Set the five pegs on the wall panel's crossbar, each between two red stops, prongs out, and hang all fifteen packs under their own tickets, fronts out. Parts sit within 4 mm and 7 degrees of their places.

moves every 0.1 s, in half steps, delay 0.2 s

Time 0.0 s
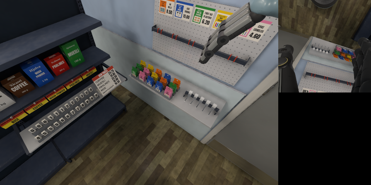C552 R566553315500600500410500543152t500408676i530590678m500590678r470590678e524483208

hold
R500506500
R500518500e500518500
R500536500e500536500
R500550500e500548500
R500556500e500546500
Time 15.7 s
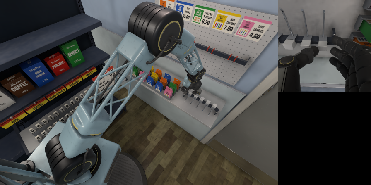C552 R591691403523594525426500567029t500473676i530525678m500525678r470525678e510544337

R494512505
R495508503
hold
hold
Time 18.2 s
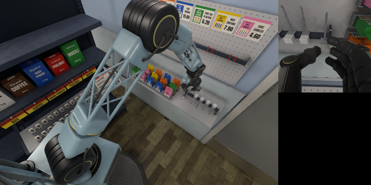C552 R589683404523594525426500567020t500479675i530514677m500522679r470513677e507540336

R447408556m500493498e428462513
R438416564t500503499r500501500
R437418570
R437418567r500501500
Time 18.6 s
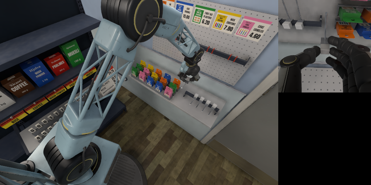C552 R582665413523594525426500567020t500478676i530516677m500521679r470515677e496532336

R439418566
R437420567m500493498
R438418569
R437420567
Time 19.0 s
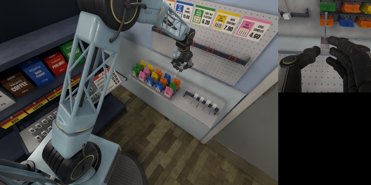C552 R569648427523594525426500567020t500478676i530516677m500521679r470516677e483526339

R437418567
R437418567
R437420567501500502500
R439420566
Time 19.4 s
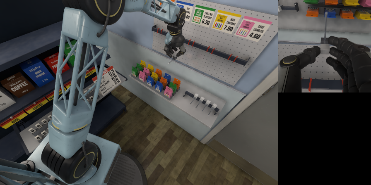C552 R557632440523594525426500567020t500478676i530516677m500521679r470516677e474524340

R439420566
R438420569e467506523
R439422571
R447430578
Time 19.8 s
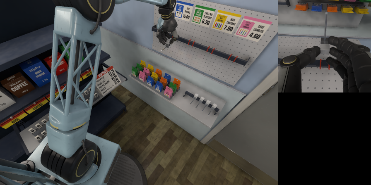C552 R545615454522594525426500567020t500478676i530516677m500521679r470516677e467523343

R459442592
R477460601
R491480607
R502494593
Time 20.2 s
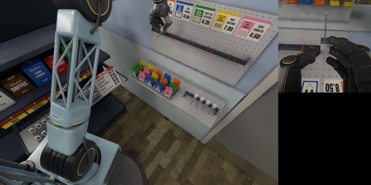C552 R535602471522594525426500567020t500478676i530516677m500521679r470516677e463528351

R508502570
R507504541
R504502518
hold
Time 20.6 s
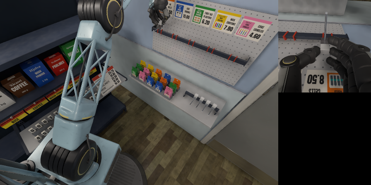C552 R536600488522594525426500567020t500478676i530516677m500521679r470516677e468543366

hold
hold
hold
R500508504501502502500
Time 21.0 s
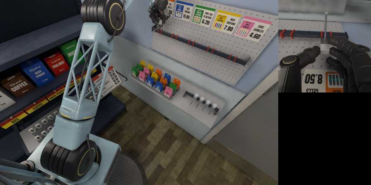C552 R536601489522594525426500567020t500478676i530516677m500521679r470516677e470546368

R500518509
R500524509
R500524504
R500526500
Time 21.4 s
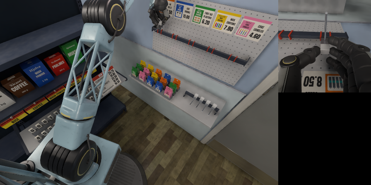C552 R536603490522594525427499568020t500478676i530516677m500521679r470516677e470547369

R500530500
R500532500
R499528498t500503499m500494498
R499516498t500501500m500498500
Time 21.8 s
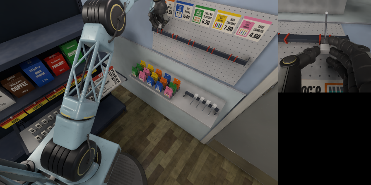C552 R536609491522594525427499568020t500478676i530516677m500521679r470516677e470548369

R500506500t500499500m500501500
Ri500501500r500501500
Rt500499500i500502500m500501500r500502500
Rt500499500m500501500
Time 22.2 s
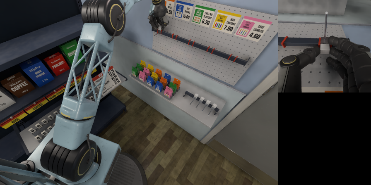C552 R536611490522594525427499568022t500477676i530516677m500522679r470516677e469547369

Rt500496500i500504500m500503500r500504500
Rt500494499i500507500m500505499r500508500
Rt500496500i500507501m500503500
Ri500506501m500501500r500506501
hold
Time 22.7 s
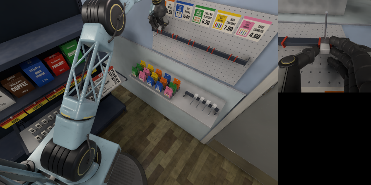C552 R536611490522594525427499568028t500474676i530520677m500525679r470520677e469547369

Rm500499499
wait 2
R499482498
R498466492
R502460477
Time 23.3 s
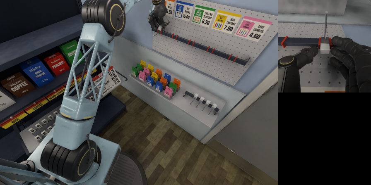C552 R536611490522594525427499568030t500472676i530525678m500525678r470525678e469547369

R507472456
R515484428
R519494403
R525498389
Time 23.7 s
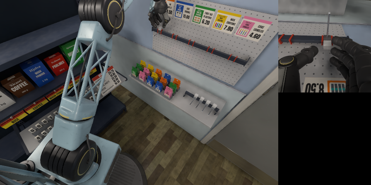C552 R536605486522594526427499568030t500472676i530525678m500525678r470526678e469543366

R530506386e487432421
R537518392e493446432
R545532397
R552546407
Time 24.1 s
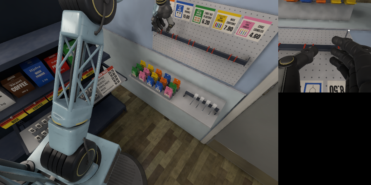C552 R541605466522594526427498568030t500472676i530525678m500525678r470526678e466527349

R558558415
R561566425
R563570428
R565572429
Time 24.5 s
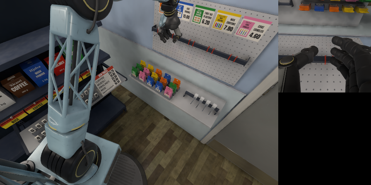C552 R550614446522594526427498568030t500472676i530525678m500525678r470526678e467521339

R565572429
R564570432
R564570432
R563572430
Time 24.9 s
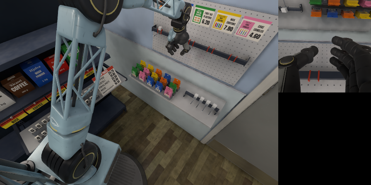C552 R563628432522594526427499568030t500472676i530525678m500525678r470526678e474521335

R565572429
R563570430e546516493
R563572430499498498500
R563572430
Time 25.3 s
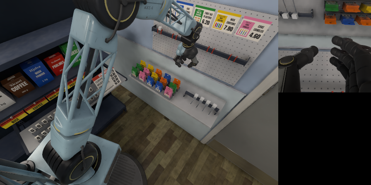C552 R575643418522594526427498568030t500472676i530525678m500525678r470526678e484523333

R563572430
R562574431
R558578437
R546586450
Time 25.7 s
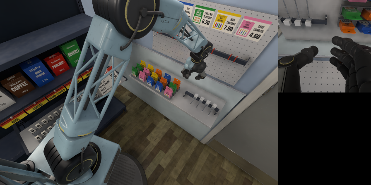C552 R588657403522594525426499567030t500472676i530525678m500525678r470526678e495527330

R532590466
R513576482
R504552494
R499524498
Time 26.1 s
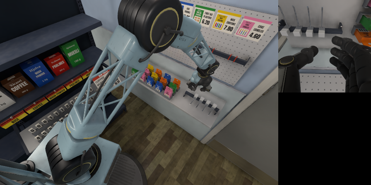C552 R597674393522594525426499567030t500472676i530525678m500525678r470526678e507535328

hold
hold
hold
hold
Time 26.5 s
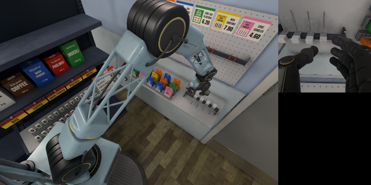C552 R598681392522594525426499567030t500472676i530525678m500525678r470526678e511538328

R503514505
R506528508
R510542511
R510544511
R505534511e511524517
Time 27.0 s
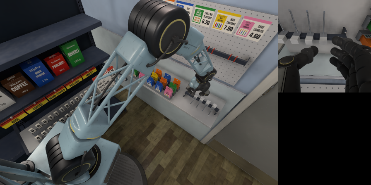C552 R598684393522594525426499567030t500472676i530525678m500525678r470526678e512540329

R500524509
R495516507501500497500
R492514506
R492514506t500501500
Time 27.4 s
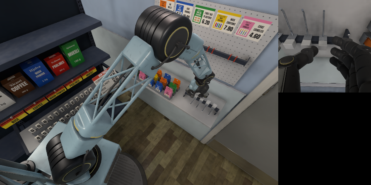C552 R600691395522594525426499567030t500472676i530525678m500525678r470526678e515545333

R493512508
hold
hold
hold
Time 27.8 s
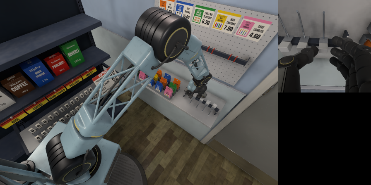C552 R598694396523594526426500567030t500472676i530525678m500525678r470526678e515546334

R500500500t500504500i500497500m500497500r500496500
Rt500506500i500495500m500496500r500495500
Rm500496500r500495500
Rt500505500i500495500m500496500r500495500
Rt500501499i500499500m500501500r500499500
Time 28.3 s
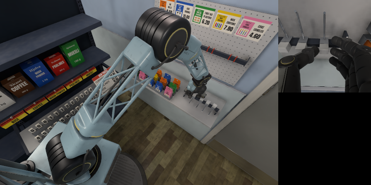C552 R598694396523594526426500567025t500475676i530523678m500524678r470523678e515546334

Rt500507497i500498499m500497499r500497499
Rt500512495i500495498m500494498r500495498
Rt500513495i500494498m500492498r500494498
Rt500512496i500494498m500490497r500494498
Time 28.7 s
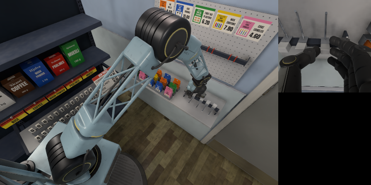C552 R598694396523594526426500567022t500478676i530520678m500523678r470519678e515546334

Rm500488497
Rt500508497m500487496
Rt500507498m500489497
Rt500505499i500501501m500490497r500501501
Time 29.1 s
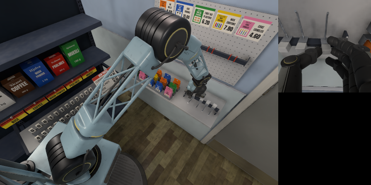C552 R598694396523594526426500567018t500483674i530514676m500525679r470513676e515546334

R498498501t500504499i500502501r500502501
R498482501t500503499m500491497
R500462500t500502500i500502501m500492498r500502501
R500438500i500502501r500502501
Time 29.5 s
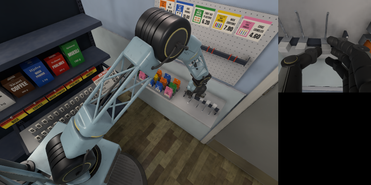C552 R598694396523594526426500567019t500482675i530514676m500525679r470513676e515546334

R498424501t500502500
R488408513
R477400525t500502499i500501500m500494498r500501500
R462398544t500502499i500502500r500502500e435456508
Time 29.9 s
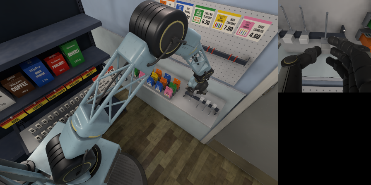C552 R598683397523594526426500567020t500480676i530516677m500524679r470515677e511541332

R452404556i500502501m500495499e432462516
R446408563t500502499e433466518
R445410561t500503499m500494498e439470513
R447412560i500499500m500493498r500499500e442472509
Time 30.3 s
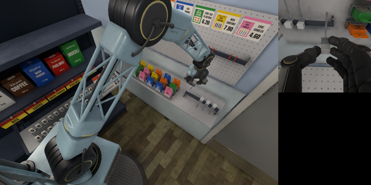C552 R591664404523594526426500567020t500479676i530517677m500523678r470517677e499531332

R447412560e445476507
R445410561t500504499e450478507
R445410559m500495499e452482506
R447408560e456484506
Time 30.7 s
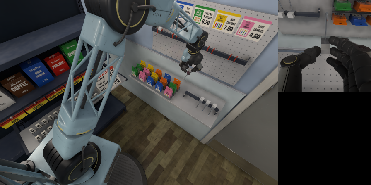C552 R581646417523594526426500567020t500479676i530518678m500523678r470516677e487525334

R447412560t500503499r500501500e461488506
R447410560e465490506
R447410560501500502500t500502500i500501500m500495499e467492510
R449412564
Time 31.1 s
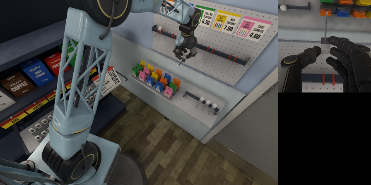C552 R570627429523594526426500567020t500480676i530517678m500523679r470516677e477522335

R452416569
R462426580t500502499m500496499
R475440593r500501501
R496466603
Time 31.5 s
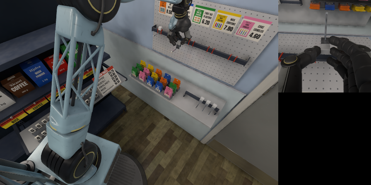C552 R560610442522594526426499567020t500479677i530518678m500523679r470517677e471521338

R513486601m500497499
R517498579
R513502554t500502499
R506502526
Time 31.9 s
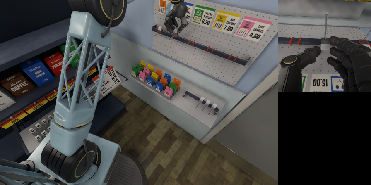C552 R558601461522594525426499568021t500479676i530518678m500523679r470518678e475531350

hold
Rm500496499
Rm500495498
Rt500503499r500499499
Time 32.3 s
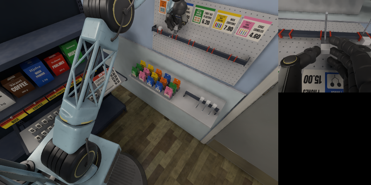C552 R560601468522594525426499567021t500479676i530518678m500523679r470518678e478537356

R502502499501500502500m500494498
R502504499502500504500i500499500
R502508499503500505500t500504499r500499500
R500512500503500505500
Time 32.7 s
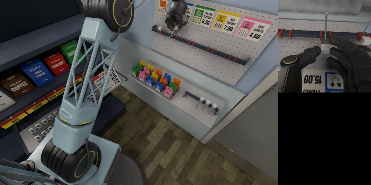C552 R560601468522594526426499567020t500479676i530518678m500522678r470517678e478537356

R499514498503500505500t500505498
R499516498t500504499
R499520498m500495499
R498528501t500503499
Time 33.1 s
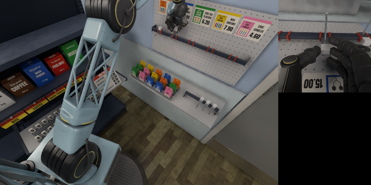C552 R560604468519594528426495567020t500479676i530517678m500523678r470516677e479537355

R498530501
R500528500t500502499r500501500
R500520500t500501500m500498499
Rt500501500m500501500r500499500
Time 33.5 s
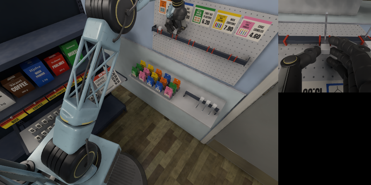C552 R560609468518594528426494567020t500479676i530517678m500523679r470516677e480537355

R500502500t500499500i500501500r500501500
Rm500501500
Rt500498500i500502500m500501500r500502500
Ri500502500m500501500r500502500
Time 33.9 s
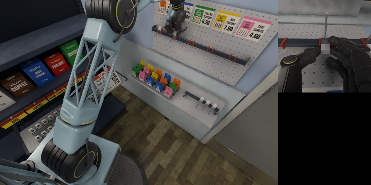C552 R560611468518594528426494567022t500479676i530517678m500524679r470517677e480538356

Rt500495500i500506500m500504500r500506500
Rt500494499i500507500m500504499r500507500
Rm500502499r500507500
Rm500500499
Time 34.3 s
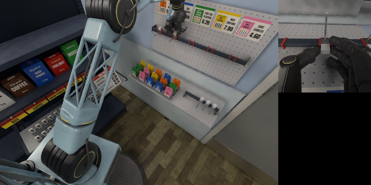C552 R560611468518594528426494567026t500477676i530520678m500526679r470519678e480538356

Rt500499500m500499500
Ri500501500m500499500
Rm500499500
hold
hold
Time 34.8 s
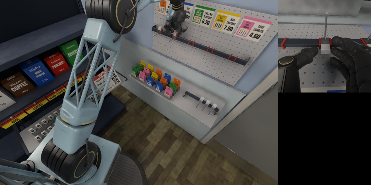C552 R560611468518594528426494567032t500472676i530526678m500527678r470526678e480538356

R499482498
R496466493i500499500m500499500r500499500
R498460479t500502500
R502472459t500501500
R508486431
R512494407
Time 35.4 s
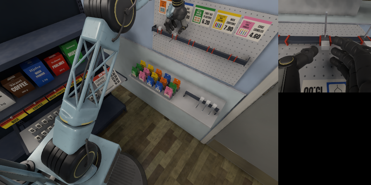C552 R560606466518594528426494567031t500472676i530526678m500526678r470526678e479536354

R515502392500500500500t500499500
R521512391e482450433
R531530397
R539546404
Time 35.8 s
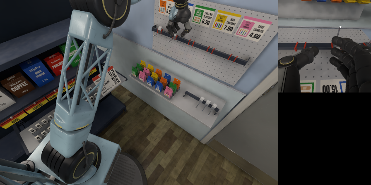C552 R561605450519594529426494567030t500473676i530525678m500526678r470525678e476525341

R547560416497500499500
R552570425
R554576433497500499500
R554580435
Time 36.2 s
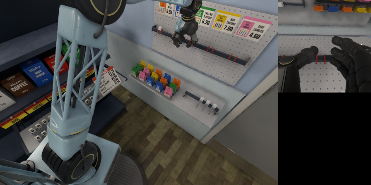C552 R568613430519594528426495567030t500472676i530525678m500526678r470525678e476519332

R555578436498500496500
R555578436
R554578437
R555580436
